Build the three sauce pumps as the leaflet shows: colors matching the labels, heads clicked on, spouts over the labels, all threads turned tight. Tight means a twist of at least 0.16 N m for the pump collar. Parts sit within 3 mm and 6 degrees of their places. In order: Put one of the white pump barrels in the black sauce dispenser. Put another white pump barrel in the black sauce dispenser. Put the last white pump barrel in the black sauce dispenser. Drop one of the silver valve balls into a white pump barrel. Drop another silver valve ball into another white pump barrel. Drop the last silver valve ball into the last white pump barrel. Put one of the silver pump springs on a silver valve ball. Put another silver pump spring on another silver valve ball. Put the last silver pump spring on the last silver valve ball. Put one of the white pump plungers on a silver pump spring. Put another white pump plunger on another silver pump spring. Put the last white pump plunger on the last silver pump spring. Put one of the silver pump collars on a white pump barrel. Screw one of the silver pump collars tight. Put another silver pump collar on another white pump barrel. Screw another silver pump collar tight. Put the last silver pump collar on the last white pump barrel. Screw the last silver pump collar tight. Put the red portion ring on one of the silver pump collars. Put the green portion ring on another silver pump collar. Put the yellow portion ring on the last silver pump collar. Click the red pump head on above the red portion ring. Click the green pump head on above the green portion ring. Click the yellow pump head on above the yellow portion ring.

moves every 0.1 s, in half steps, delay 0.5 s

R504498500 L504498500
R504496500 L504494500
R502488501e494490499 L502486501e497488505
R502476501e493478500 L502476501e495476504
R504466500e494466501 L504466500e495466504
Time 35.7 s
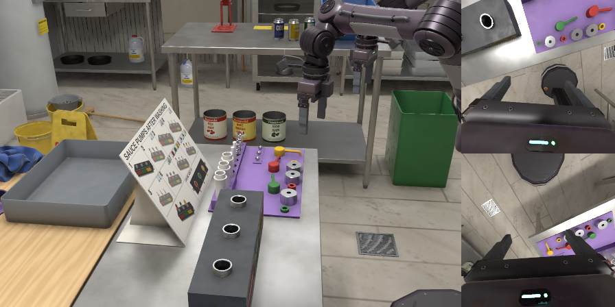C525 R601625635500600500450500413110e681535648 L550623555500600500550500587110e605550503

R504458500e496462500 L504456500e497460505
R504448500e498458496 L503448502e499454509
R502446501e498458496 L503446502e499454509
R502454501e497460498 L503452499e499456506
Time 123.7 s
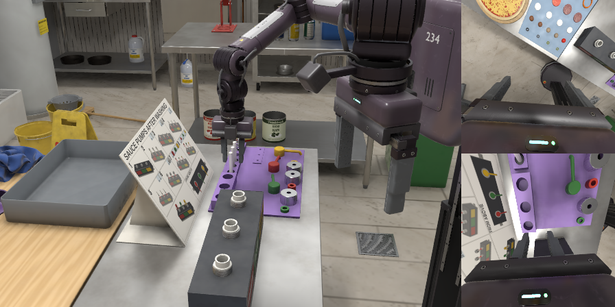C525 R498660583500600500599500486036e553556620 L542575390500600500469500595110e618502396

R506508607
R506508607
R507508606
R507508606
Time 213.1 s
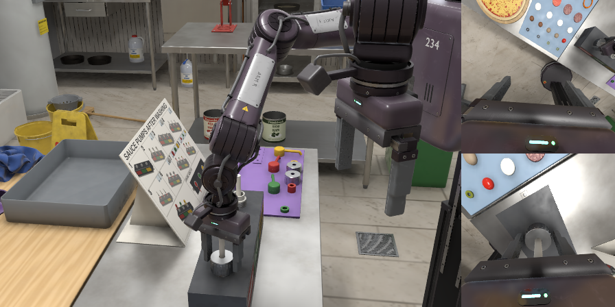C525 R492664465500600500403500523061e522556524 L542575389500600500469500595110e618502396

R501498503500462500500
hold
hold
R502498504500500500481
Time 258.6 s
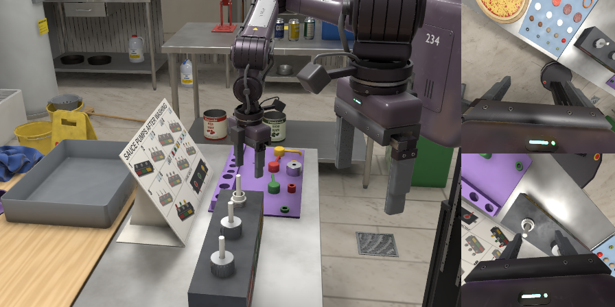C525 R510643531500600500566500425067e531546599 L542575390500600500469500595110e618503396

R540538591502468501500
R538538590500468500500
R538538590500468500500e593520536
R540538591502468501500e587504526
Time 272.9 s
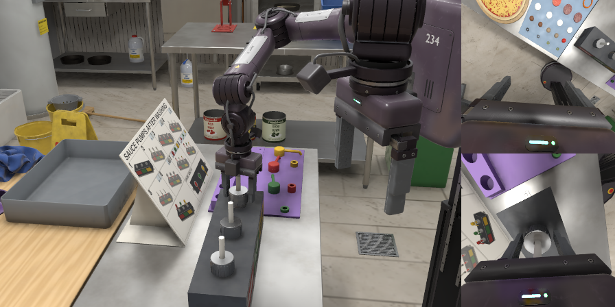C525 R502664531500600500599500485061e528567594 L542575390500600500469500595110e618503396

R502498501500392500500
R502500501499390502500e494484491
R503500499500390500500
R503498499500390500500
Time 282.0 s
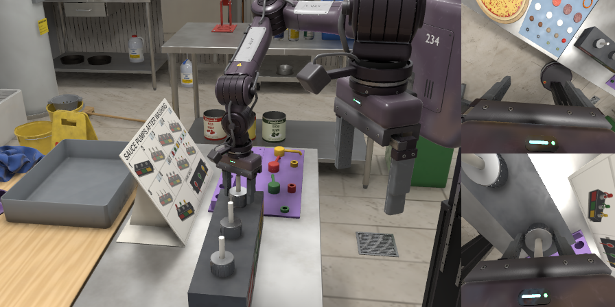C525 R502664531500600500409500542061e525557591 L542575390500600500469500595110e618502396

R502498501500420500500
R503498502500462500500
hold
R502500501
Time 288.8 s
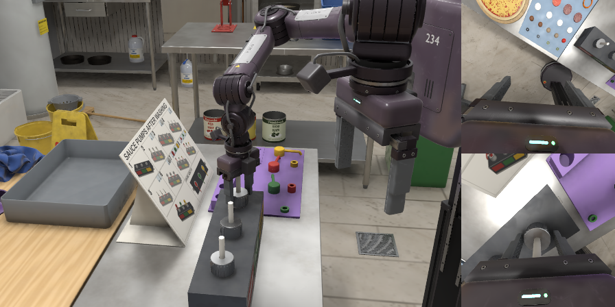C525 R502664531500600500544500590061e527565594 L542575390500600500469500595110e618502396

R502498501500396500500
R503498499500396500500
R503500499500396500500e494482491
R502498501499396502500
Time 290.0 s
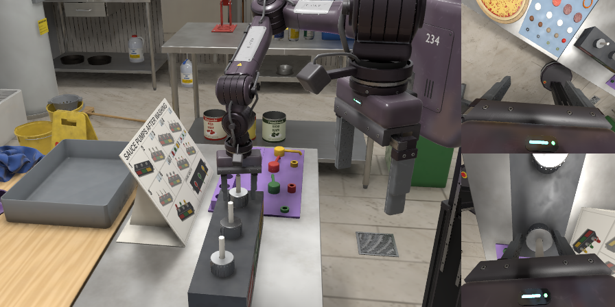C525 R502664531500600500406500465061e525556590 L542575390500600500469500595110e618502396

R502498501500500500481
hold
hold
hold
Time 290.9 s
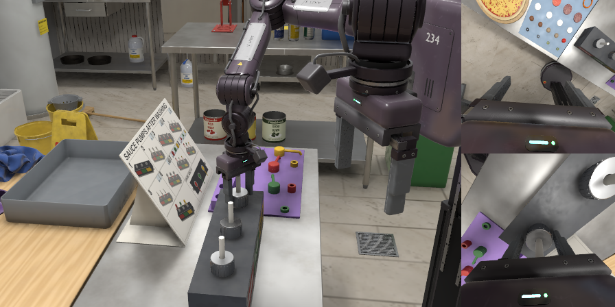C525 R501664531500600500425500434050e524554589 L542575390500600500469500595110e618502396

R503500502500602500500
R505500503500608500500
R505498503500608500500e501512503
R505498503500608500500
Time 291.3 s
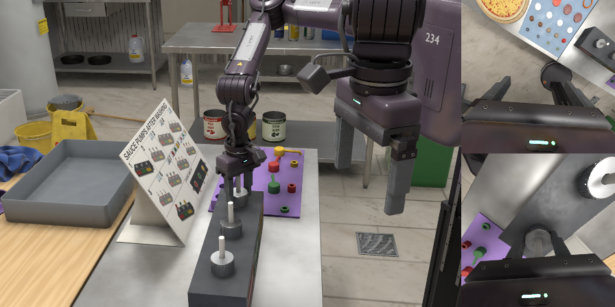C525 R501664531500600500416500446050e524554590 L542575390500600500469500595110e618502396

R505498503500606500500
R505498503500606500500
R508498503500608500500
R508498503500608500500e502512501
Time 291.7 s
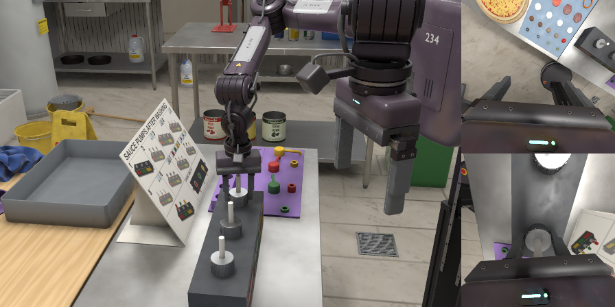C525 R501664531500600500402500522050e525558591 L542575390500600500469500595110e618503396

R508498503500606500500e502510501
R508498503500606500500e502512501
R509498501500608500500e502514501
R509498501500608500500e502514501
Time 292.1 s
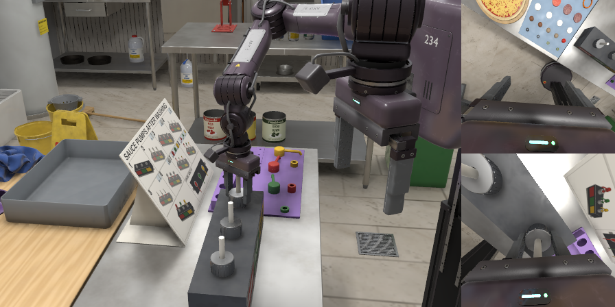C525 R501664531500600500440500580050e526562593 L542575390500600500469500595110e618503396

R507498500500606500500e502514501
R507496500500606500500
R507496500500608500500
R507496500500608500500
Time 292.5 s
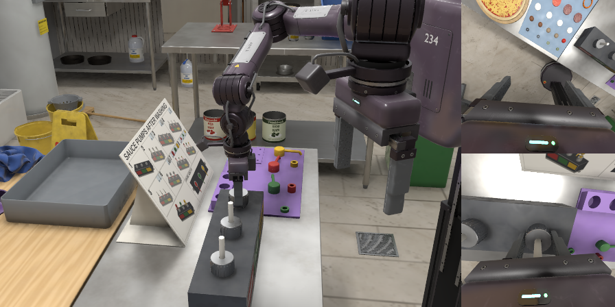C525 R501664531500600500527500596050e527564594 L542575390500600500469500595110e618503396

R507496500499606502500e501510498
R506496499499606502500
R506496499499608502500
R506496499499608502500
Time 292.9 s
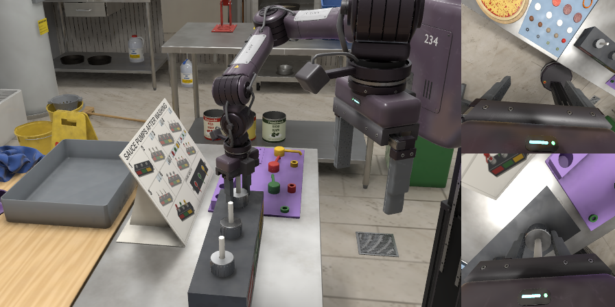C525 R501665532500600501583500556050e528567594 L542575390500600500469500595110e618503396

R506496499499606502500e501508498
R506496499499606502500
R503496499499608502500
R503496499500602500500
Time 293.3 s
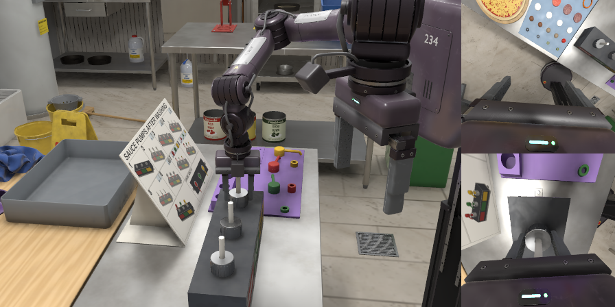C525 R501665532500600501598500478050e529570595 L542575390500600500469500595110e618503396

R503496499500566500490
hold
hold
hold
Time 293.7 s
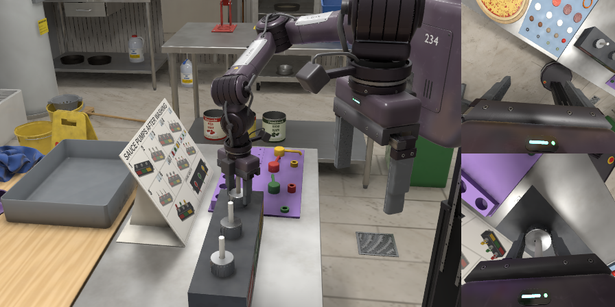C525 R502665532500600500544500410050e530572596 L542575390500600500469500595110e618503396

hold
hold
hold
hold
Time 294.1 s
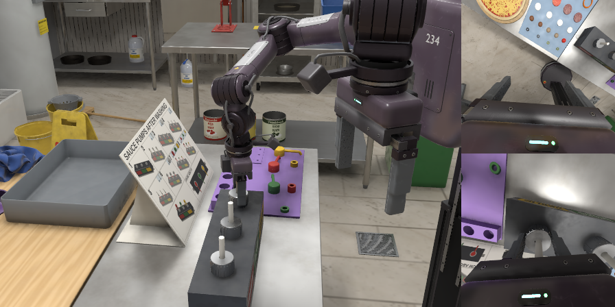C525 R502664532500600500517500401050e530573596 L542575390500600500469500595110e618503396

R498496499
hold
hold
R498496499500502500514
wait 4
R503498502
R503488502500500500478e496486500
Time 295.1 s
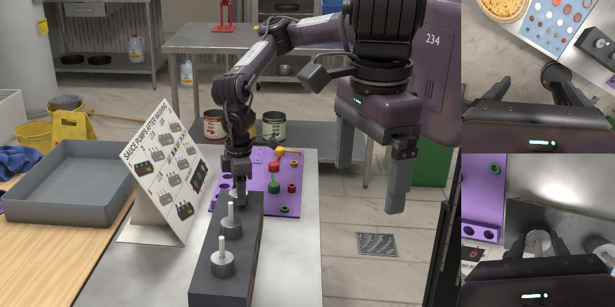C525 R502664532501600500517500401050e530573595 L542575390500600500469500595110e618503396

R503470502e493472500
R503442502e493458503
R505414503e496442507
R516408519e508442521
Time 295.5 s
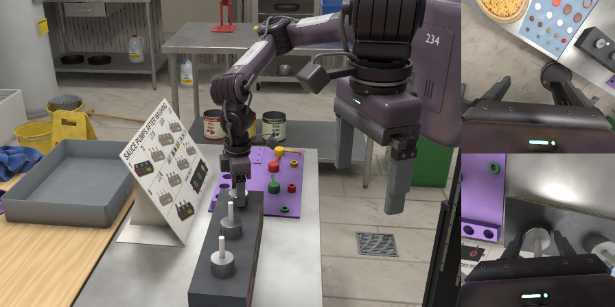C525 R501664531500600500516500401064e530573595 L542575390500600500469500595110e618503396

R533422546
R548456570
R557498583
R559532586500500500500
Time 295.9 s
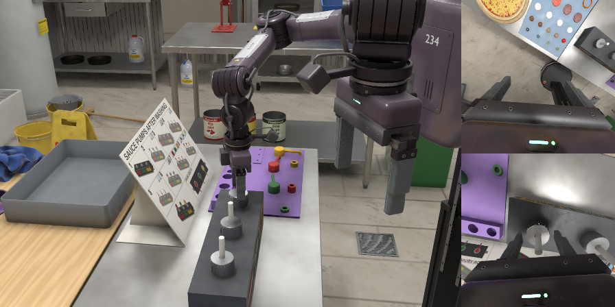C525 R502655531500600500516500401057e529564597 L542575390500600500469500595110e618502396

R557548583
R555556579
R554560576
R554560576
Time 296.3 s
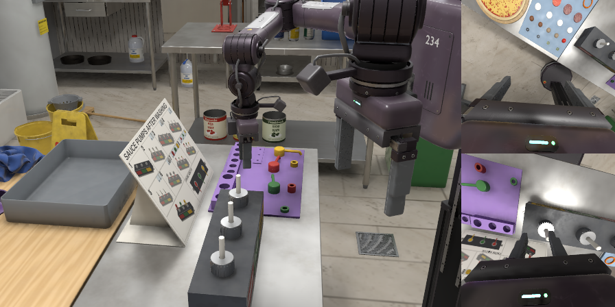C525 R509642542500600500516500401042e540559610 L542575389500600500469500595110e618503396

R552560575
R552562575
R552562575
R552564572
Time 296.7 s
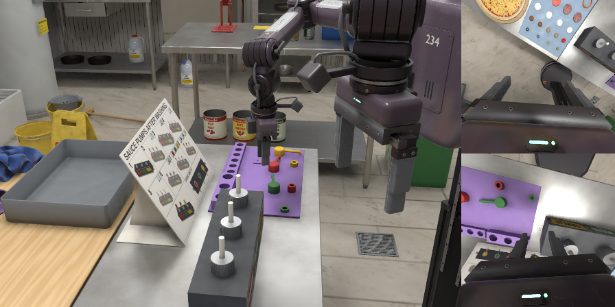C525 R521653560500600500516500401042e558560622 L542575390500600500469500595110e618503396

R548566570
R539562555
R523550531
R511532512
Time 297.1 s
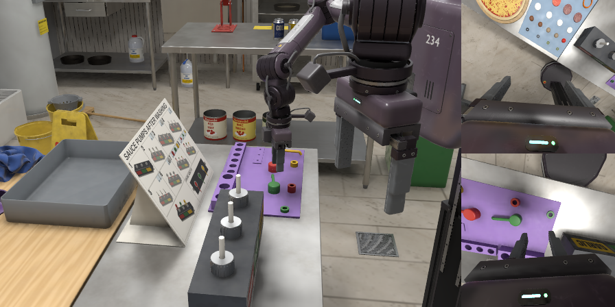C525 R534668579500600500516500401042e573557627 L542575390500600500469500595110e618503396

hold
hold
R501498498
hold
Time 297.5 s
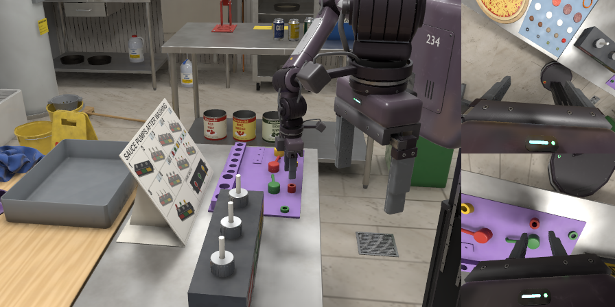C525 R542681591500600500516500401042e575556628 L542575390500600500469500595110e617503396

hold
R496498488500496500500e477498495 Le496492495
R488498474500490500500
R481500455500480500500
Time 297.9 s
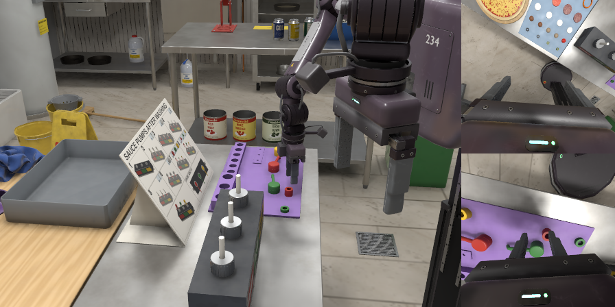C525 R542684591500600500516500401042e575556628 L542575390500600500469500595110e618503396

R477502446500474500500
R478498451502478501500
R487498468500484500500
R495498485
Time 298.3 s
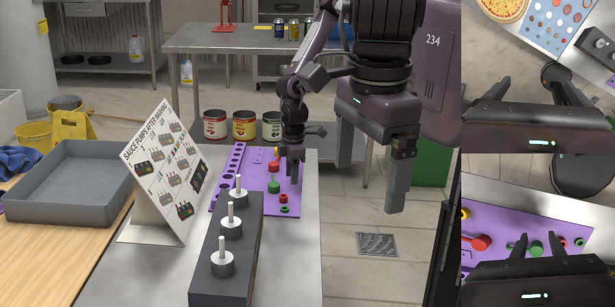C525 R541683590500600500518500402042e571556627 L542575390500600500469500595110e618502396

hold
hold
hold
hold
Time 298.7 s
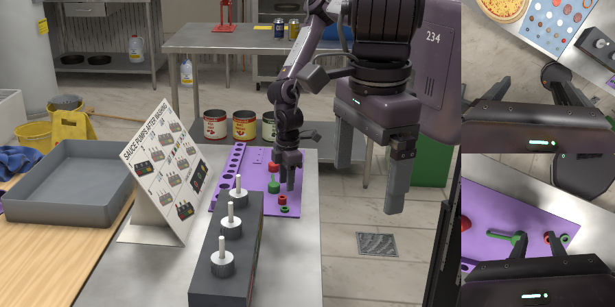C525 R536684579500600500534500406042e563560624 L542575390500600500469500595110e618502396

hold
R501500498
hold
R504500500
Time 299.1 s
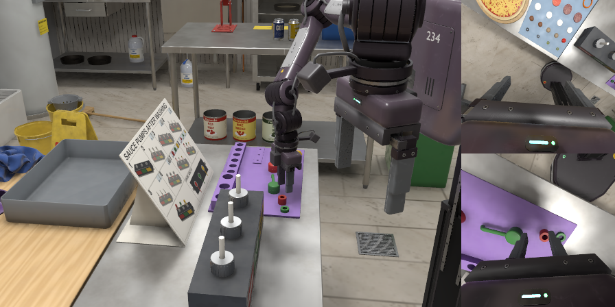C525 R536684578500600500536500407042e563561624 L542575390500600500469500595110e618502395

hold
hold
hold
R499498497502490501500
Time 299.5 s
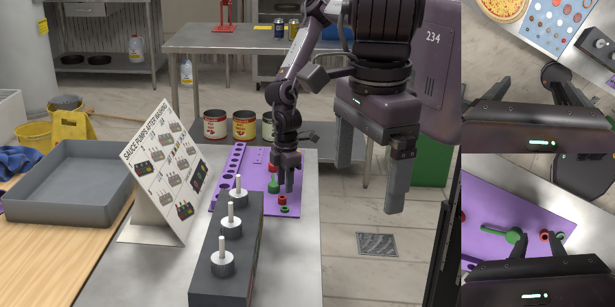C525 R536684578500600500536500407042e563561624 L542575390500600500469500595110e618502396

R499498494502478501500
R497500489500462500500
R495500485500448500500
R494498482500442500500
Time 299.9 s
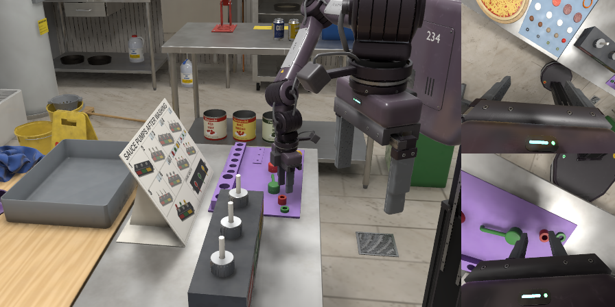C525 R536684578500600500537500407042e563561624 L542575390500600500469500595110e618502396

R496498483500442500500
R497498489500456500500
R499498494500472500500
R500500496500486500500
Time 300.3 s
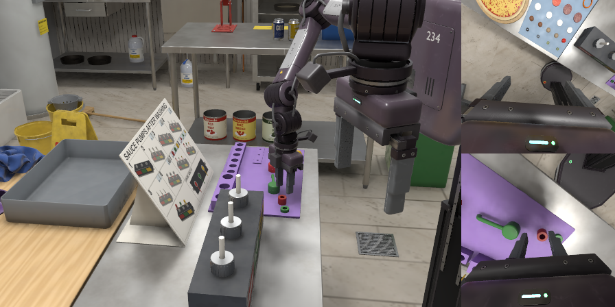C525 R535684576500600500560500420042e561562623 L542575390500600500469500595110e618502396

R501500498
hold
hold
R503508499
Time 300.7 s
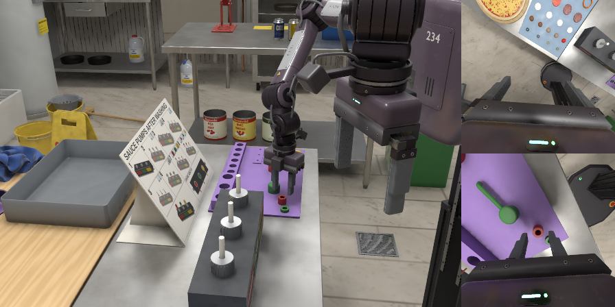C525 R534684574500600500584500446042e559563622 L542575390500600500469500595110e618502396

R502518501
R502528501
R502534501e475514484
R503532499
R500522500
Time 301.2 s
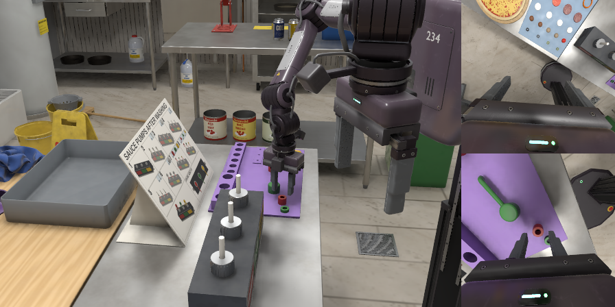C525 R534685573500600500584500446042e559563622 L542575390500600500469500595110e618502396

R503512499
hold
hold
R502498501499500502478
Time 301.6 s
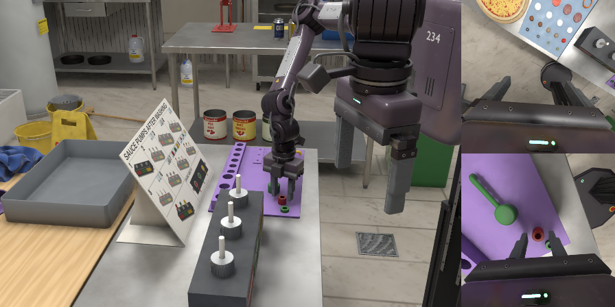C525 R534691574500600500584500446042e554566620 L542575390500600500469500595110e618502396

hold
R503498499500500500500
R503498499
hold
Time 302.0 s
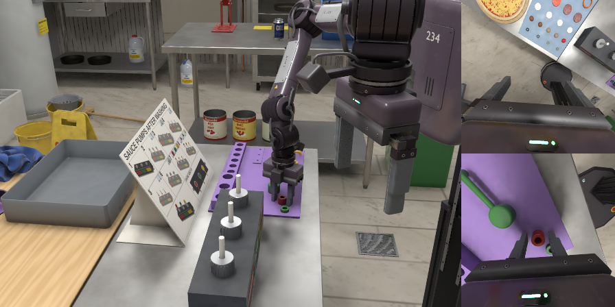C525 R534694573500600500584500446042e554567619 L542575390500600500469500595110e618502395

hold
hold
hold
R502500501500500500494
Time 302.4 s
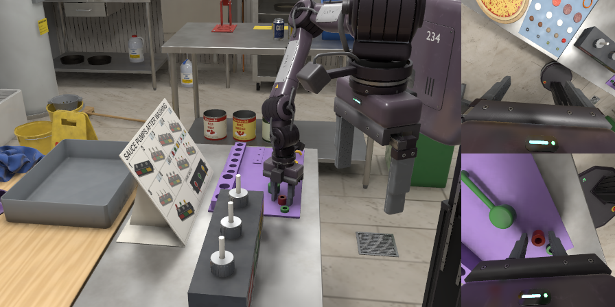C525 R534693574500600500584500446041e554566619 L542575390500600500469500595110e618502395

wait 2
R501480498
R500456493
R493430477
R489414460
R481414443
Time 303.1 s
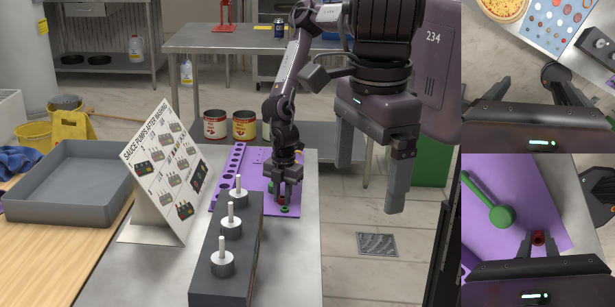C525 R534693574500600500584500446024e554566619 L542575390500600500469500595110e618502395

R473420429
R469430417
R469438413
R467446409e421502442
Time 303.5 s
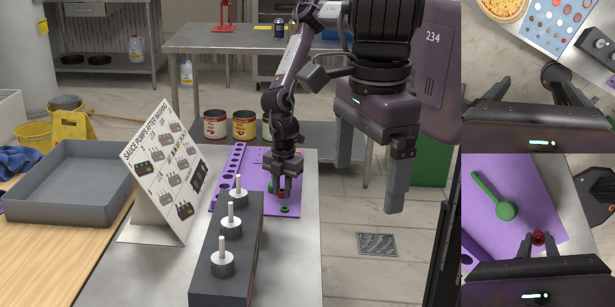C525 R532680569499600500584500446024e558562622 L542575390500600500469500595110e618502395

R466452406
R468456404
R469458403e424480413
R467462402e428460404
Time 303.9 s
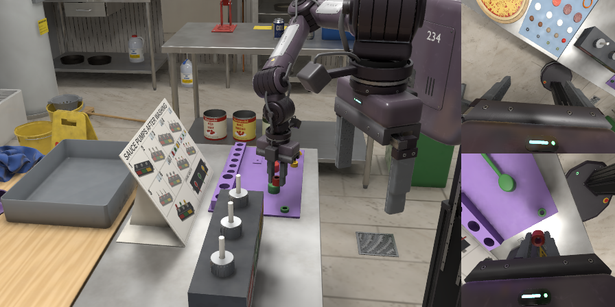C525 R526666554500600500584500446024e547564615 L542575390500600500469500595110e618502396

R462464401e437448397 Le494498499
R464466402e450448398
R465466401e462446391
R466464403e473448392
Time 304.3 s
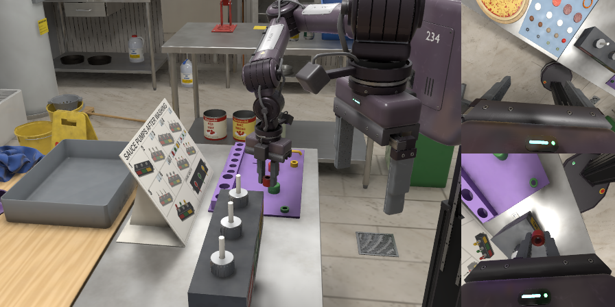C525 R519655533500600500584500446024e530562599 L542575390500600500469500595110e618502396

R464464402
R466466403e491476398
R466466403e499472396
R463466404e506478395
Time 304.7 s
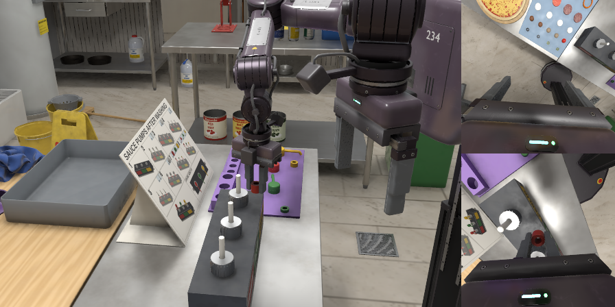C525 R509647508500600500584500446024e519550576 L542575389500600500469500595110e618502395

R463470404
R464484402
R469502410
R478520441
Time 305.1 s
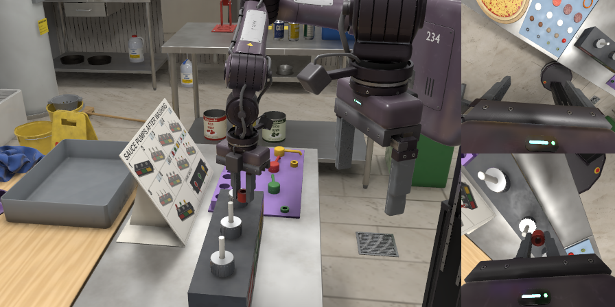C525 R502640489500600500584500446024e517543554 L542575389500600500469500595110e618502395

R490530475
R495522497
R499508506
hold
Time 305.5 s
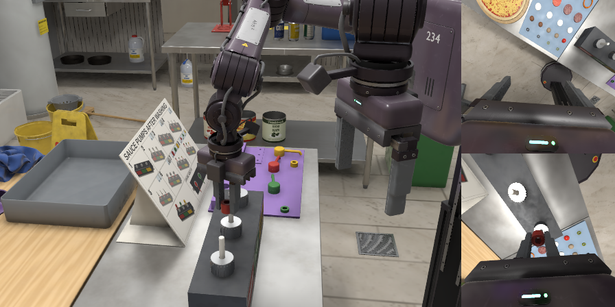C525 R493636465500600501584500446024e521543530 L542575389500600500469500595110e618502395

hold
hold
hold
R504498505
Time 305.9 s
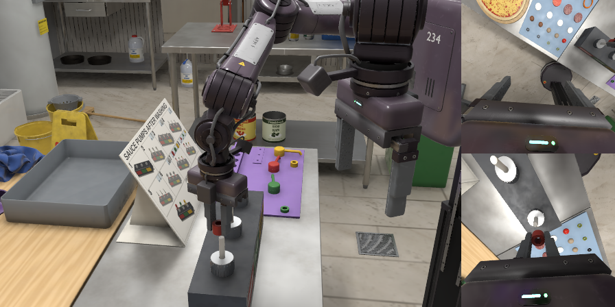C525 R491641461500600500584500446024e522547525 L542575390500600500469500595110e618502395

R503498507
hold
R501498506
hold
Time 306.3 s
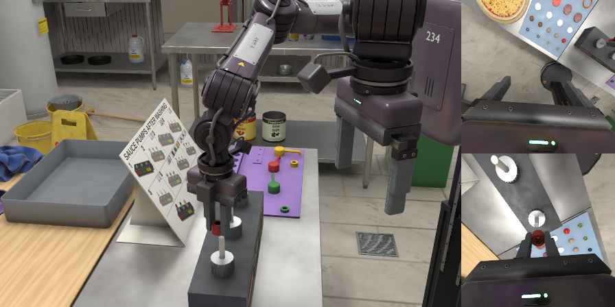C525 R491641461500600500584500446024e522547525 L542575389500600500469500595110e618502395

hold
R507506511
R510512518
R509512520
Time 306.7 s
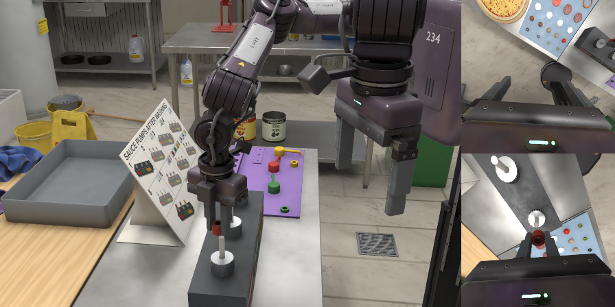C525 R491641461500600500584500446024e522547526 L542575389500600500469500595110e618502395

R507508516
R504510509
R502512504
R503512502
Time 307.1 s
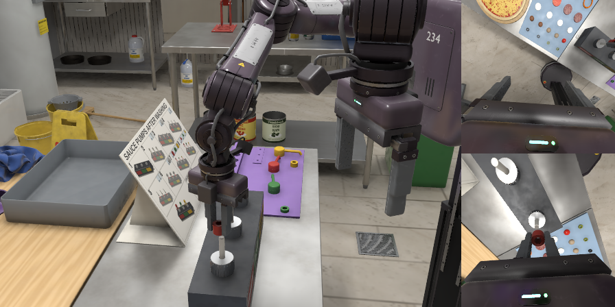C525 R492642463500600500584500446024e521547528 L542575389500600500469500595110e618502395

R502510504
R502510504
R502508504
R502504504
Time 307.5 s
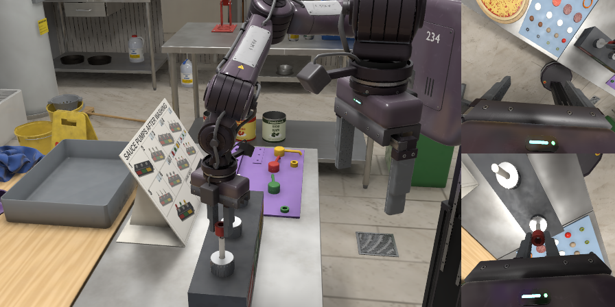C525 R493645464500600500584500446024e520549529 L542575389500600500469500595110e618502395

hold
hold
R501512503
R501528503
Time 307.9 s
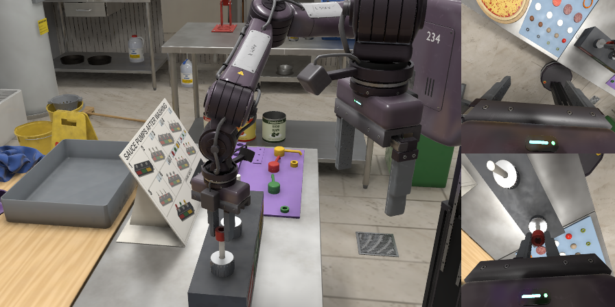C525 R493647464500600500584500446024e520550529 L542575389500600500469500595110e618502395

R503540502
R502544504e505526484
R502536504e505520484
R501520503500500500514e507514485
